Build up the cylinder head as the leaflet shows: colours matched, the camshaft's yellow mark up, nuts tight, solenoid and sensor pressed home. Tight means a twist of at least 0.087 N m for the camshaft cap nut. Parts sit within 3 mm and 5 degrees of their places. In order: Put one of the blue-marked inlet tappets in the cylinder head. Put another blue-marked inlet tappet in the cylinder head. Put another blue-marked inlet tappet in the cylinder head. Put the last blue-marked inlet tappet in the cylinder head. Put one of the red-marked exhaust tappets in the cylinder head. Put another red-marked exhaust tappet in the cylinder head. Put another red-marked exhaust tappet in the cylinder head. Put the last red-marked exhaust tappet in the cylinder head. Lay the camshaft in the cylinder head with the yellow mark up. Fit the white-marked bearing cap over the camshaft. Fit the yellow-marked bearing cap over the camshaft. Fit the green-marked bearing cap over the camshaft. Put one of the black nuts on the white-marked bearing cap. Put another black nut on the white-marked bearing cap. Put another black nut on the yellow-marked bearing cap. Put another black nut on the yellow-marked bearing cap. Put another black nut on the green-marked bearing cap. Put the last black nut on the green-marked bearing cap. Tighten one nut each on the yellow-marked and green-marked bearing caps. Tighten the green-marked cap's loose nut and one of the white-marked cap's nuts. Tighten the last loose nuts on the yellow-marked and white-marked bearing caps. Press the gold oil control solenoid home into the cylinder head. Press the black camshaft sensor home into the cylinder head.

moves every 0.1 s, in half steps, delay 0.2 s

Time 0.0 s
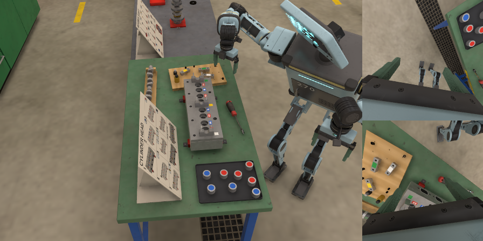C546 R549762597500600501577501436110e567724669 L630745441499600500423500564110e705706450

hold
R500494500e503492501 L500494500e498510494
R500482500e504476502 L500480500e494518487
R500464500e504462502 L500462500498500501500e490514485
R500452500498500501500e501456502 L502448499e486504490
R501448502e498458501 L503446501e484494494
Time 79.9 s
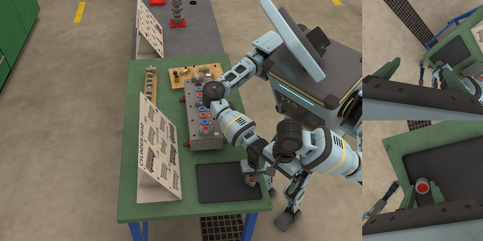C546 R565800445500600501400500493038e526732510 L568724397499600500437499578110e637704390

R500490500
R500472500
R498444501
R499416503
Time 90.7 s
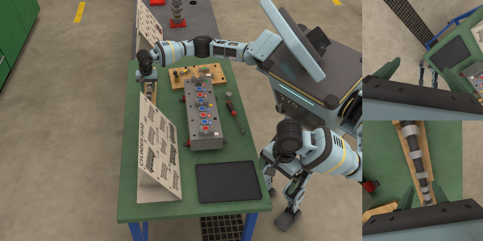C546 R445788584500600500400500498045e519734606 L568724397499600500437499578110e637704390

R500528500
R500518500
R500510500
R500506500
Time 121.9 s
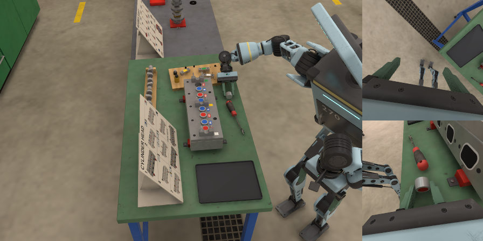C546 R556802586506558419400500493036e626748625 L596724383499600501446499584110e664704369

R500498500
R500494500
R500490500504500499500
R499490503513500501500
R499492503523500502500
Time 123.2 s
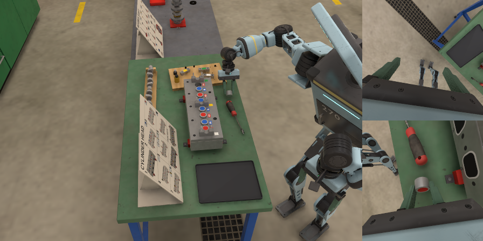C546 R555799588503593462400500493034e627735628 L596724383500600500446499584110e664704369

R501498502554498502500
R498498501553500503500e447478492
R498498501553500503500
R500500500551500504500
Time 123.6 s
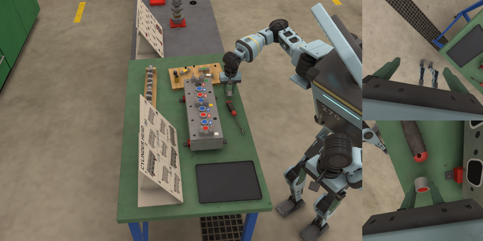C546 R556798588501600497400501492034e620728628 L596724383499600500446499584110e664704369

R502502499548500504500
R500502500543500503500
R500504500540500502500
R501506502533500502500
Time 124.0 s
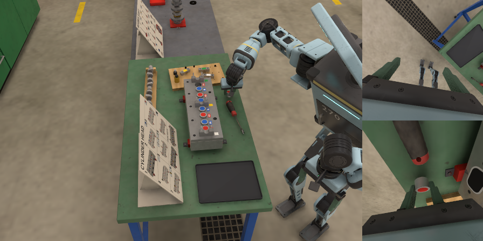C546 R555798588497592538400500493034e606725624 L596724383500600500446499584110e664704369

R500506500523500502500
R501508502513500501500
R503510501506500498500
R502510499
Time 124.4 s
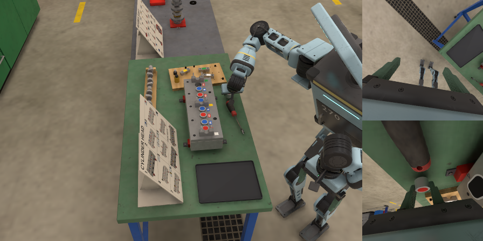C546 R555800588496582557400500493034e594725618 L596724383500600500446499584110e664704369

R500508500
R500504500
hold
hold
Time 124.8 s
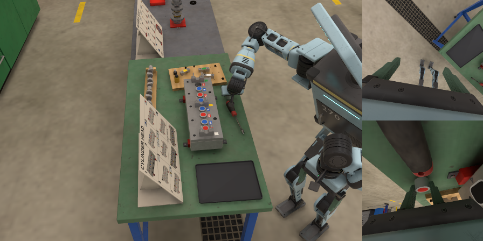C546 R555801588496581559400501493034e592725617 L596724383499600500446499584110e664704369

R500502500498500501511
hold
hold
hold
R500500500494500499500
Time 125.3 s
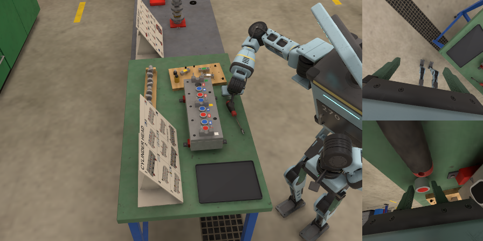C546 R555802588496581558400500493045e592725617 L596724383499600501446499584110e664704369

R499500498487500499500
R499498498479500497500
R501498497474500498500e546502525
R501498497470500498500
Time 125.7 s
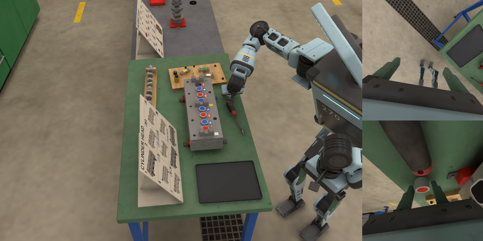C546 R555802588496585553400500493045e594725618 L596724383499600501446499584110e664704369

R501498497467500498500
R499498498467500498500
R499500498467500498500e547508517
R499498498468500500500
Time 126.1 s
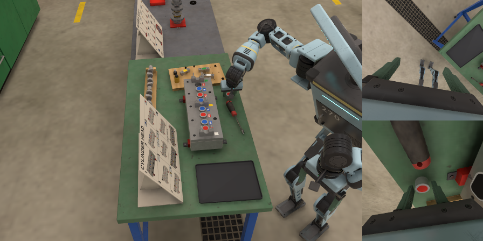C546 R556801588498594533400501493045e604725623 L596724383499600500446499584110e664704369

R501498497470502498500
R502500499472502497500
R499500498474500498500
R499500498483500499500
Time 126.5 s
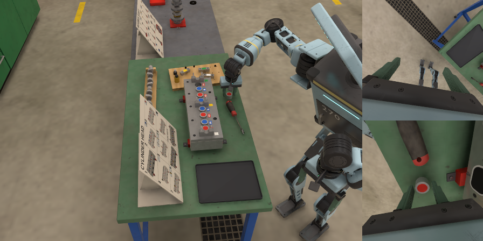C546 R556801587500599510400500493045e614726626 L596724383500600501446499584110e664704369

hold
hold
R500500500500500500500
hold
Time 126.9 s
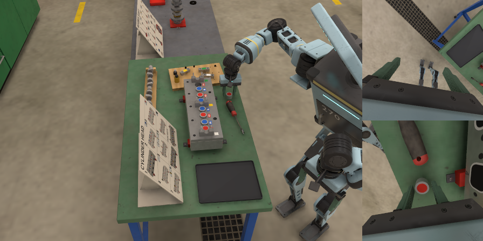C546 R555801587500600500400500493045e618727627 L596724383499600501446499584110e664704369

hold
R501500502500500500460
R500500500500500500460
R500500500500500500464
hold
R500490500
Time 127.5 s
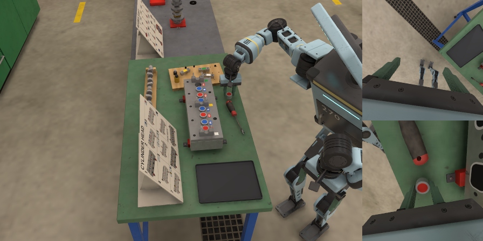C546 R556801587500600500400500493034e618727627 L596724383499600500446499584110e664704369

R500472500e508504502
R500444500e513508501
R500414500e513502501
R497392499e504498499
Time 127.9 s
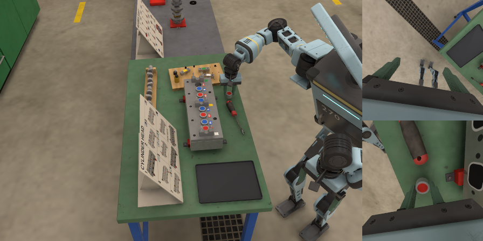C546 R556800587500600500400500493034e619727628 L596724383499600500446499584110e664704369

R494378499e494494499
R484376498e475496495
R469386497e456482491
R449408496e440462485
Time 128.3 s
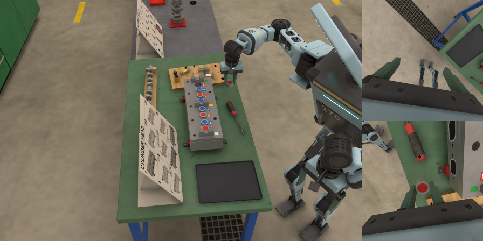C546 R555777587500600500400500493034e620727628 L596724383500600501446499584110e664704369

R430440492e429464480
R408470489
R386486487
R382502490
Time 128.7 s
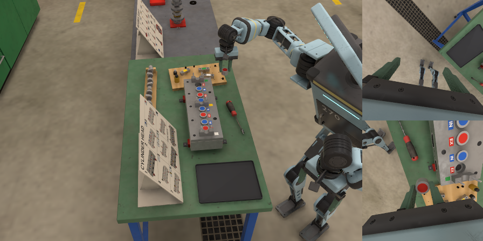C546 R546757586501600499400501493034e609721625 L596725383500600501446499584110e664704369

R391508491
R413520493
R442538496
R468544500
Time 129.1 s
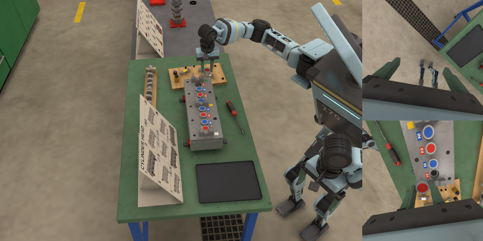C546 R522756584501600499400501493034e589720615 L596724383500600500446499584110e664704369

R489538502
R498526501
R500514500
hold
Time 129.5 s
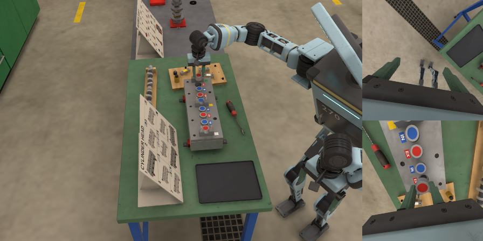C546 R514764583501600499400501493034e584721611 L596724383499600500446499584110e665704369

R500502500
hold
hold
hold
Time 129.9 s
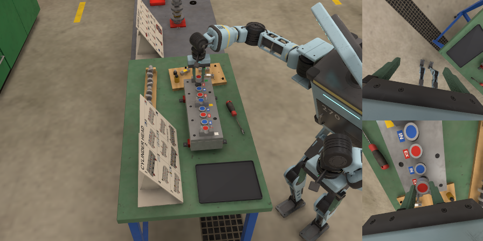C546 R514766583500600499400500493034e584721612 L596724383499600501446499584110e665703369

hold
R500518507
R497534514503502501500
R498534511
R499522503
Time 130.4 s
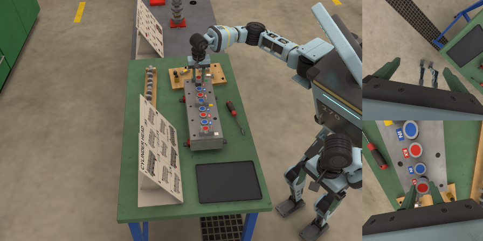C546 R513768584500600499400500493034e584721612 L596724383499600501446499584110e665703369

R500514500
R500512500
R500510500
R501510502
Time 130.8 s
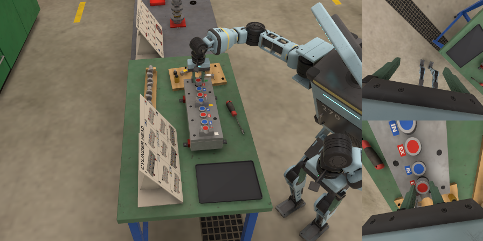C546 R513773585500600500400500494034e585722612 L596724383499600501446499584110e664704369

R501512502
R500516500
R502518499
R502514499
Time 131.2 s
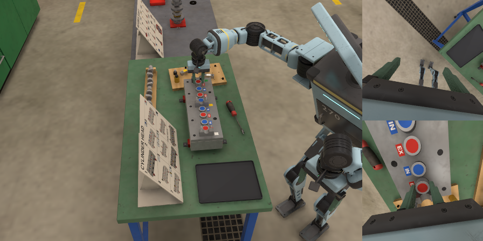C546 R513775585500600500400500494034e585722612 L596724383499600501446499584110e665703369

R501510502
hold
R502502499
hold
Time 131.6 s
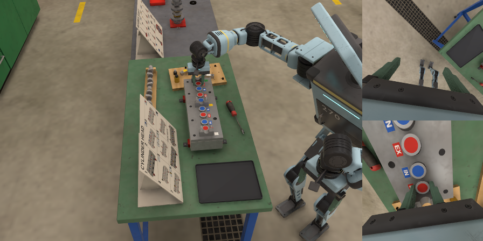C546 R513778585500600500400500494034e585722612 L596724383499600501446499584110e665704369

hold
R502502499499500498511
hold
R500500500
hold
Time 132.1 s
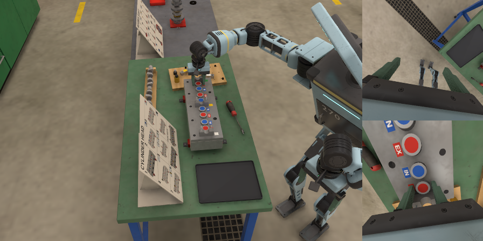C546 R513778585500600500400500494045e585722612 L596724383499600501446499584110e664704369

R500490500
R500472500
R498446501
R498424501
R499416498
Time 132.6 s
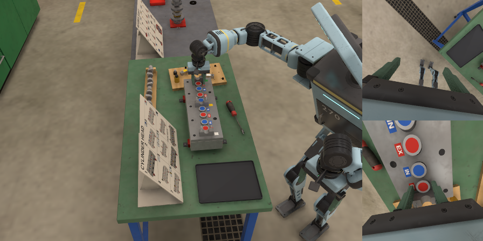C546 R513776585500600500400500494045e585722612 L596724383499600501446499584110e665704369

R499426498
R499444498
R500466500
R500482500
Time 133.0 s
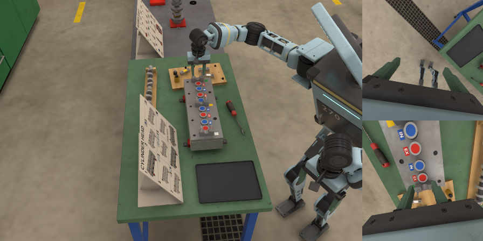C546 R513760585500600500400500494045e584721611 L596724383499600500446499584110e665703369

hold
hold
hold
B501499499
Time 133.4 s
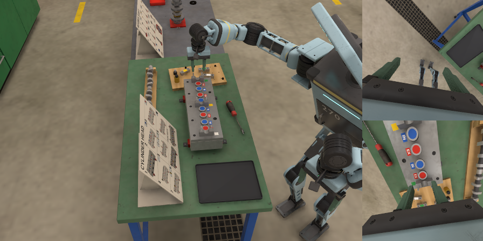C546 R513754585501600500400500494045e583720610 L596724383499600500446499584110e664704369

B502495498
B505490495
B508485493
R497502502500500500500 B510481490
B512476488
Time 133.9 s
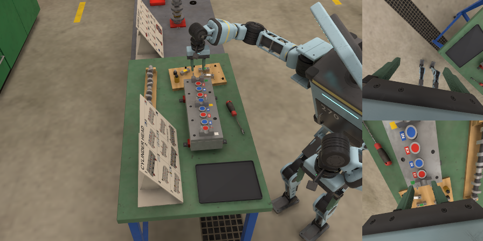C546 R512754587500600500400500494045e581720612 L594724385499600501446499584110e662704370

B514472486
B516469485
B517467483
R498502501 B518465482
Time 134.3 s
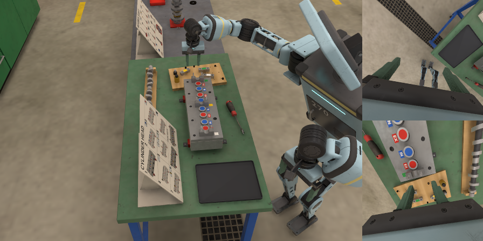C546 R506754598500600500400500498045e576720621 L580724394499600501449499586110e648704376

B518462481
B519462481
B519462481
B518463481
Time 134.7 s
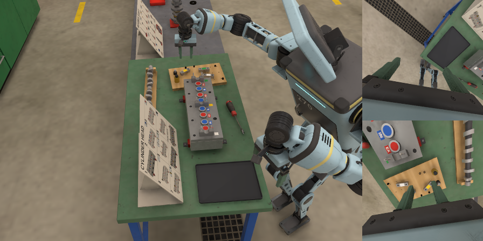C546 R497754616500600500400500503045e568720635 L560724408499600501454499589110e627704387

B518464482
B517467483
B516469484
B514473486
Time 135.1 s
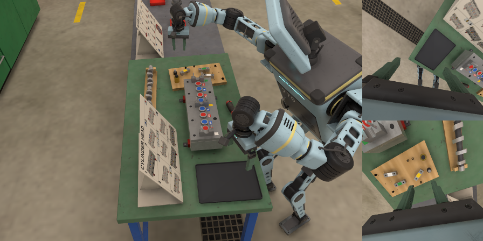C546 R488755636500600500400500509045e560720651 L539724424500600501459499591110e605704400

B512477488
B509481490
B507485493
B505490495
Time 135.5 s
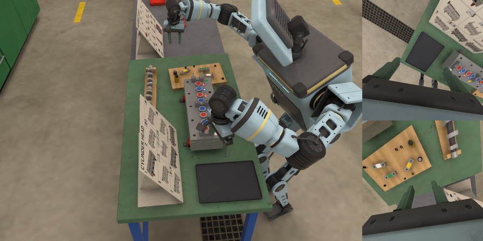C546 R482755651500600500401500513045e555720663 L524724438500600500463499593110e589703410

hold
hold
hold
hold
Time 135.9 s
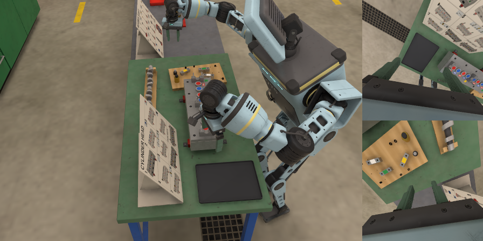C546 R480755657500600500401500514045e553720668 L519724443500600500464500593110e583703414

hold
R490502485
R482502462
R470502433
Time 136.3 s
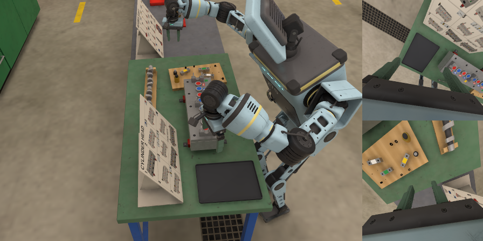C546 R480755657500600500401500514045e554720667 L519724442500600501464499593110e583704414

R458504412500498500500
R448506393500494500500
R444508384500492500500
R443510379500490500500
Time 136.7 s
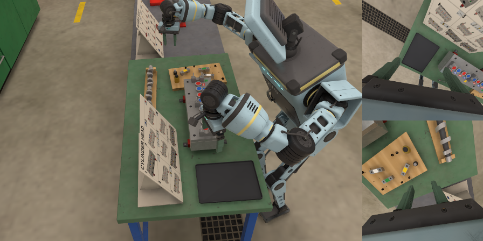C546 R476755647500600500401500514045e546721663 L519724443500600501464499593110e583704414

R443512382500490500500
R444516384500490500500
R445524385499490503500e437504420
R447540389499490503500e443502418
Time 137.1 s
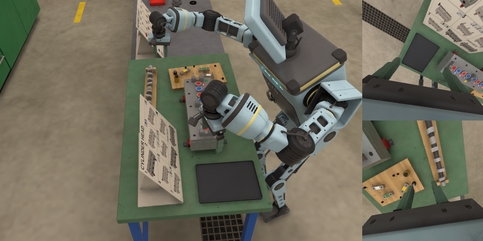C546 R462757619501600500400501507045e529723649 L519724443500600501464499593110e583703414

R449552395500490500500e452510414
R457564411500492500500
R467576429499494503500
R478578457499496503500
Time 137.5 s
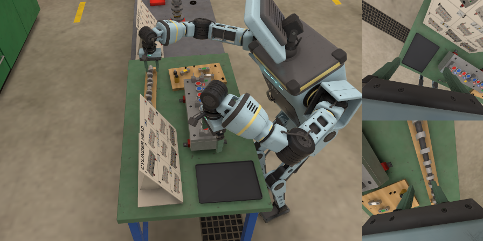C546 R451765596501600500400501500045e517724631 L519724443500600501464499593110e583704414

R487568477
R493550490
R499534496500498500500
R500518500
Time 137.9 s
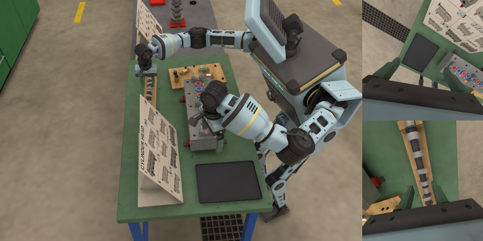C546 R445780584501600500400501497045e513730620 L519724443500600501464499593110e583703414

R500510500
hold
hold
hold
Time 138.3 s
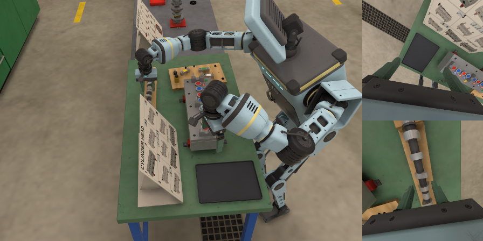C546 R445785584501600500400501496045e513732619 L519724443500600501464499593110e583703414

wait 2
R501514502
R501526502
R499538503500502500500
R498540501
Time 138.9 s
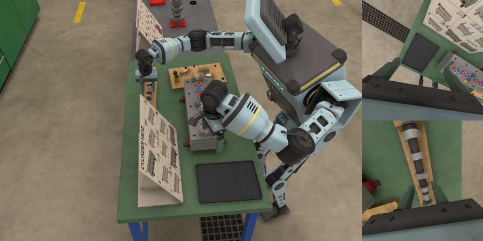C546 R445787584501600500400501496045e513733620 L519724443500600501464499593110e583703414

R500536500
R500526500
R502520499
R500512500
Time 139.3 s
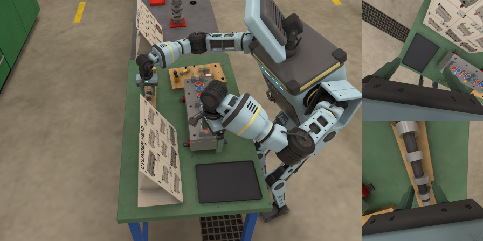C546 R445794584501600500400501497045e513736619 L519724443500600501464499593110e583704414

hold
hold
hold
R500500500500500500460
R500500500500500500460
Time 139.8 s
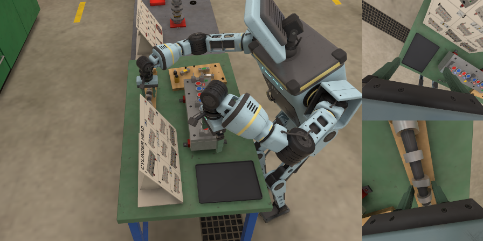C546 R445797584500600500400500497045e514737619 L519724443500600501464499593110e583703414

R500500500500500500464
hold
hold
hold
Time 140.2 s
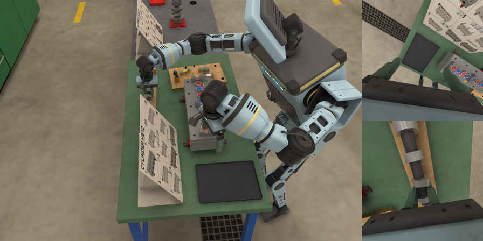C546 R445797584500600500400500497022e514737619 L519724443500600501464499593110e583703414

R502494499
R501480502503500501500
R501458502
R499428503
R499404503503500501500
R502384503
